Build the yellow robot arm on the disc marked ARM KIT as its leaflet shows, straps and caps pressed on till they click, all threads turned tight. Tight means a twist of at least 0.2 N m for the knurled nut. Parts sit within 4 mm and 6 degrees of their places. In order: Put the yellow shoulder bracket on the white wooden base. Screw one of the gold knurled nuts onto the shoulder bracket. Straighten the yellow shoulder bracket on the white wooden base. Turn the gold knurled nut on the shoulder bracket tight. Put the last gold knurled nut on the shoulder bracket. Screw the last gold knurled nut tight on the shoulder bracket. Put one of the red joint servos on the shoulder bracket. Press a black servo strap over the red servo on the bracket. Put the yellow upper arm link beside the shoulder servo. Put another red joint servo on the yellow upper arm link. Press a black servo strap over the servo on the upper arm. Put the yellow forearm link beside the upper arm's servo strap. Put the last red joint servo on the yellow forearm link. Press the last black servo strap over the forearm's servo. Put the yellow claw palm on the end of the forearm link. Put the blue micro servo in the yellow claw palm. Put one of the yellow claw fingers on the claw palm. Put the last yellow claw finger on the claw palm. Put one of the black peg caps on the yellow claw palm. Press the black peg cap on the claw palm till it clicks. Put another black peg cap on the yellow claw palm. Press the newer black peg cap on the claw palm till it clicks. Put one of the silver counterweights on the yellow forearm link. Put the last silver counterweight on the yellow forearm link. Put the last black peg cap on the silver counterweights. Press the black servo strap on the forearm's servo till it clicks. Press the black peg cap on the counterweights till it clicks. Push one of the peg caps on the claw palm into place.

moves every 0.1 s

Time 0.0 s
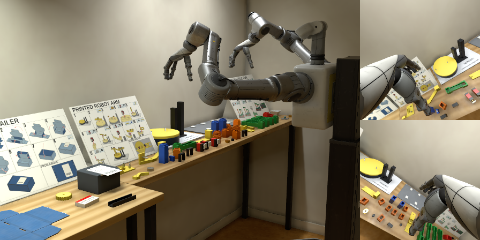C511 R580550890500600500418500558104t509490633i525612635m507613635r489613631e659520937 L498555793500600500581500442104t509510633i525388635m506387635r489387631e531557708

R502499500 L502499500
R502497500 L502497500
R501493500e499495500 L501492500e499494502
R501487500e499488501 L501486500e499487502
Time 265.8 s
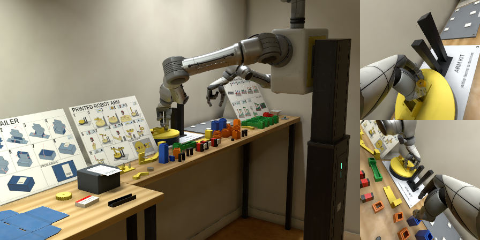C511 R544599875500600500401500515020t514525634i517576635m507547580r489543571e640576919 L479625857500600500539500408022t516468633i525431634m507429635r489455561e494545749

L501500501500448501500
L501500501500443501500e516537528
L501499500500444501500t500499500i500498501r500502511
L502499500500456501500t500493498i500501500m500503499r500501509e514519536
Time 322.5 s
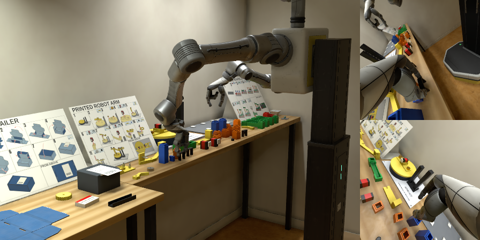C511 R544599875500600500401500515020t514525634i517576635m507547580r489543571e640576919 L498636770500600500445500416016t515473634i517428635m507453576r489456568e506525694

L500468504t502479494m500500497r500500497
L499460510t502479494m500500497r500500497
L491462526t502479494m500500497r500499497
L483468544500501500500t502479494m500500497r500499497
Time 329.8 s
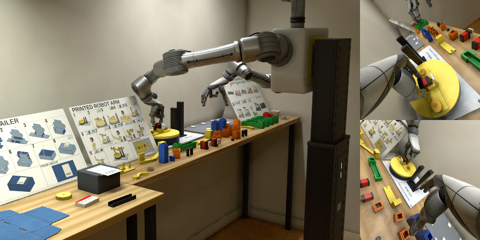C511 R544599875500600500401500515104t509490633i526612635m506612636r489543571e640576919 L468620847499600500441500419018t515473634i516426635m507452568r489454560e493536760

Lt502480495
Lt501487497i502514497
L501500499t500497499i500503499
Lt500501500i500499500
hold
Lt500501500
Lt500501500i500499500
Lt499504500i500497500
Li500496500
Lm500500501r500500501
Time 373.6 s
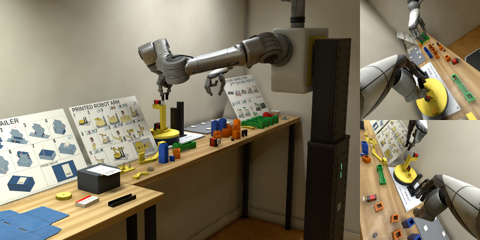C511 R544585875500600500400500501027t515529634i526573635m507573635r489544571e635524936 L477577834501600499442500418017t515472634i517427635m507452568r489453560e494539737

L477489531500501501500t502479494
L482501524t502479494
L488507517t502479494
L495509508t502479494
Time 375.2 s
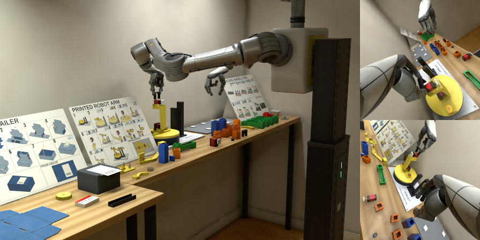C511 R544585876500600500400500501027t515529634i526573635m507573635r489544571e635524936 L468579847501600499443500418017t515472634i517427635m507452568r489453560e493539753

L500502501t502479494
L501503500t502479494
L501504499t502479494
L501504499t502479494
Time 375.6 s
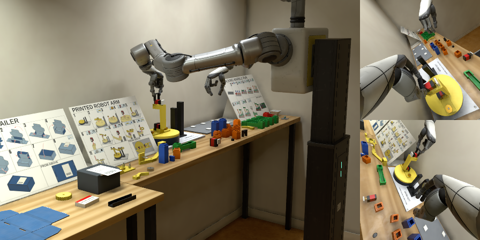C511 R544585876500600500400500501027t515529634i526573635m507573635r489544571e635524936 L468581847501600498443499418017t515472634i517427635m507452568r489453560e493540753

L502505499t502479494
L502505500t502479494
L501504500t502479494
L501503499t502479494
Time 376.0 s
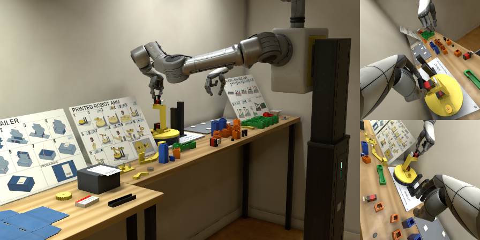C511 R544585876500600500400500501027t515529634i526573635m507573635r489544571e635524936 L468584847501600498444499417017t515472634i517427635m507452568r489453560e494541754

L501504499t503479494
L501504499t503479494
L501504499t503479494
L501504499
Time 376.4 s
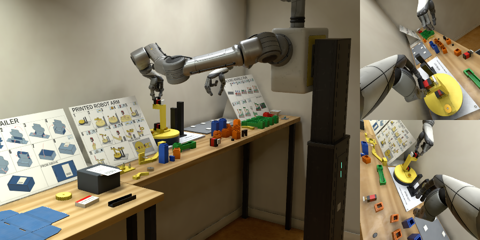C511 R544585876500600500400500501027t515529634i526573635m507573635r489544571e635524936 L468586847501600498444499417017t515472634i517427635m507452568r489453560e494542754

L501504499
L502504499e500500504
L502504499e500499504
L501504499
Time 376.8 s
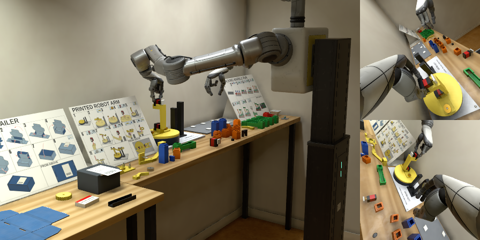C511 R544585876500600500400500501027t515529634i526573635m507573635r489544571e635524936 L468588847501600498443499418017t515472634i517427635m507452568r489453560e494543753

L501505499
L501505499
L501507499
L501509499
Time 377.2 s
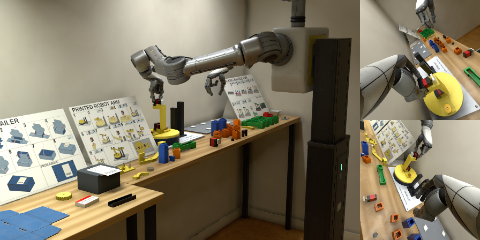C511 R545584875500600500400500501027t515529634i526573635m507573635r489544571e635524936 L468589847500600499443499418017t515472634i517427635m507452568r489453560e494543754

L501510499
L501499499
hold
L501500499
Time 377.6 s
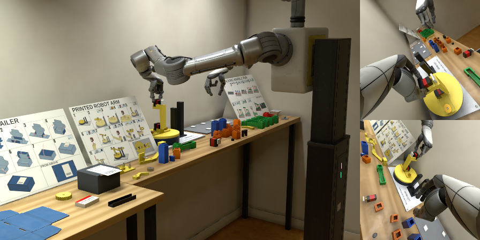C511 R544585876500600500400500501027t515529634i526573635m507573635r489544571e635524936 L467589847501600498443499418017t515472634i517427635m507452568r489453560e494543754

hold
hold
hold
hold
L501500499t502486497i501513497
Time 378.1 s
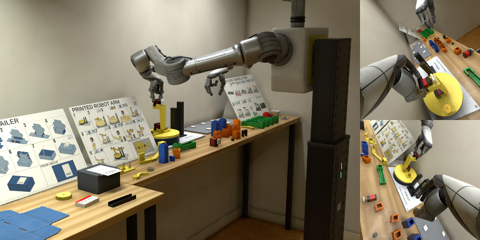C511 R544585876500600500400500501027t515529634i526573635m507573635r489544571e635524936 L468588847501600499443499418017t515472634i517427635m507452568r489453560e494543754

Lt500497499i500503499
Lt500501500i500499500
hold
Lt500501500
L502499499i500499500
Lt499503500i500496500
L501499499t499504500
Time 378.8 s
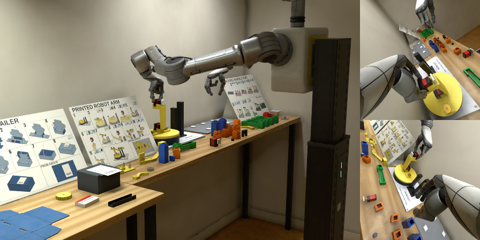C511 R544585876500600500400500501027t515529634i526573635m507573635r489544571e635524936 L468589847501600498443499418022t514476634i517424635m507452568r489453560e494543754

Lt499503500m500500501r500501501
Lt500501500i500499500m500501506r500502505
L501497499i500499500r500501506
L501490499m500500507r500501506
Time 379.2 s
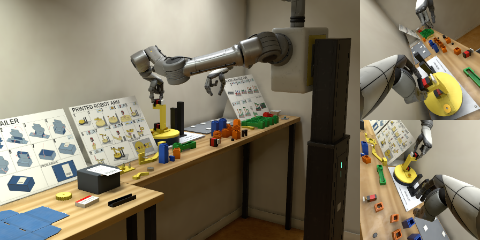C511 R544585876500600500400500501027t515529634i526573635m507573635r489544571e635524936 L468588847501600498443499418025t514478634i517421635m507453573r489455565e494543754

L502484499m500500506r500501505
L502485500m500500505r500501504
L501490500m500500503r500501503
L500494500m500500502
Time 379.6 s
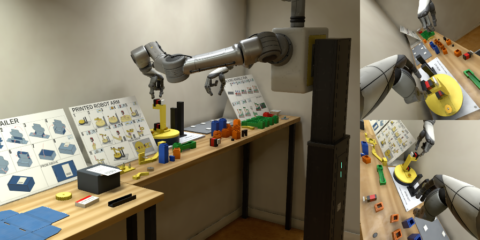C511 R545585876500600500400500501027t515529634i526573635m507573635r489544571e635524936 L468583847501600499443499418025t514478634i517420635m507453579r489456571e494541753

L501496499
hold
hold
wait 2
Lt500501500i500499500
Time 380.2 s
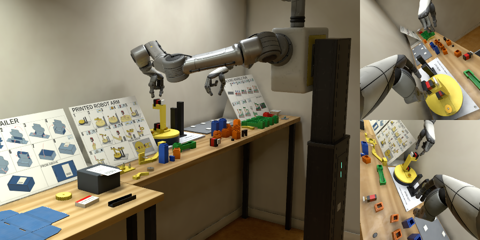C511 R544585876500600500400500501027t515529634i526573635m507573635r489544571e635524936 L468582847501600498443499418025t514478634i517420635m507453580r489457571e494540753

Lt499505501i500493501m499500506
Lt497515502i503483502m499496525
Lt496524500i506474500m498471547
Lt496525498i507480499m500446544
